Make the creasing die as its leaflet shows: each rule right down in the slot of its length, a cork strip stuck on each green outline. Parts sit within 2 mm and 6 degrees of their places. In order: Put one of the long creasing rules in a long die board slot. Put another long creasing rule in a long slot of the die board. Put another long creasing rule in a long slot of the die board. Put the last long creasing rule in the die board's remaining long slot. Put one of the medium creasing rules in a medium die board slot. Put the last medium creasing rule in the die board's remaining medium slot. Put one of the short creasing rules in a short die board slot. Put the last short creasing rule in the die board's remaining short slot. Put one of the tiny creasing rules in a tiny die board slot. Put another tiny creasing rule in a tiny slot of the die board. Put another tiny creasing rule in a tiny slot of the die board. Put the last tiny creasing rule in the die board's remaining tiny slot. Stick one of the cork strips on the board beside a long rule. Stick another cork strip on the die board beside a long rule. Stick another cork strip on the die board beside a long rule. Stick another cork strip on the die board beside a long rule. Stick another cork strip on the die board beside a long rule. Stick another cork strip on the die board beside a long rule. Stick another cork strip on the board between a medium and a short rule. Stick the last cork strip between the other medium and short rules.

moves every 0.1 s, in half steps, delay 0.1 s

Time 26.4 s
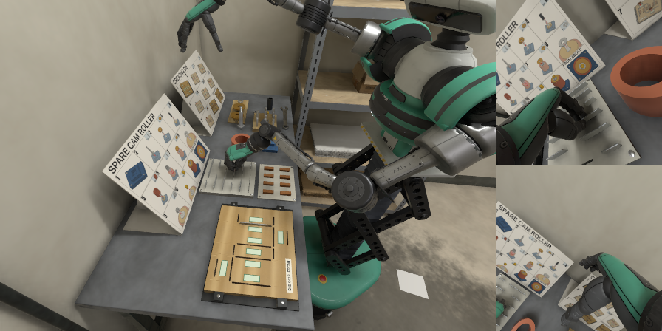C543 R463556447503600499400503501096t515488623i521606624m504606625r487607622l472604602e556538484 L489655415490599498599510492000t515460623i523448625m505448625r490460561l479460555e568607343

L501478498
L504468491l500499498
L504454478500502500500
L509452461500512500500r499499499e498486445
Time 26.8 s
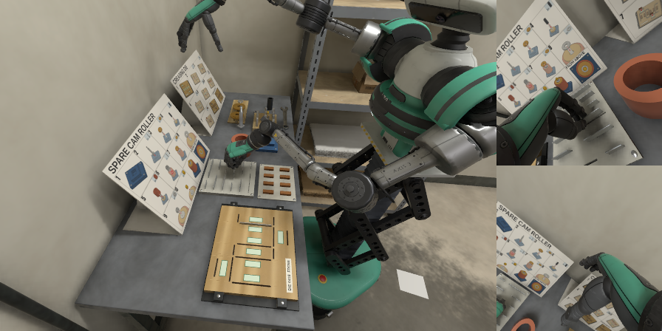C543 R463556447503600499400503501096t515488623i521606624m504606625r487607622l472604602e556538484 L489652415490599499599510492000t515461624i523448625m505449625r491459558l479460553e568606342

L514462441500522500500
L516480431500532500500r500499499l500499499
L516492431500538500500
L515498433498540499500
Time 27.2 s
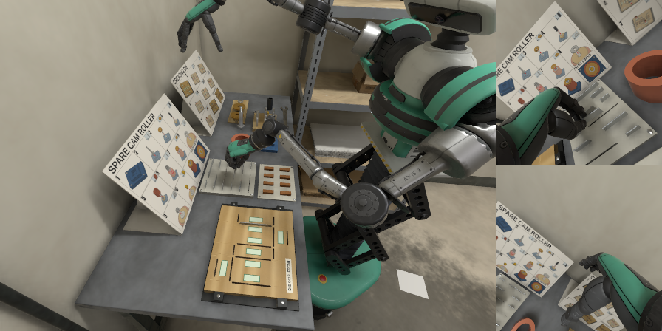C543 R463556447503600499400503501096t515488623i521606624m504606625r487607622l472604602e556539484 L491643404489599500597511479000t515461624i523448625m505449625r490458557l478459552e569604328

L516500436498540499500r499499499
L514500437500538500500
L514500437500538500500
L515500435500540500500
